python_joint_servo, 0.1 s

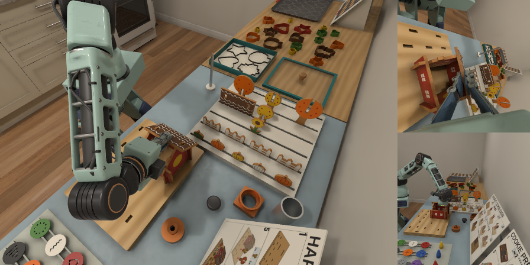R joints 46 52 -22 75 40 110 120, 355 -284 133, 5 83 -55, 22 53 82, 7. Torso joints 335. Base. Camera 518 -594 609, -12 60 -79, 98 21 0
arm.servo_j([0.804, 0.911, -0.381, 1.317, 0.698, 1.916, 2.091])
arm.gripper.move(0.007)
torso.move(0.335)
base.move(0.000, 0.000, 0.000)

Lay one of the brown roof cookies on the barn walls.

arm.gripper.move(0.012)
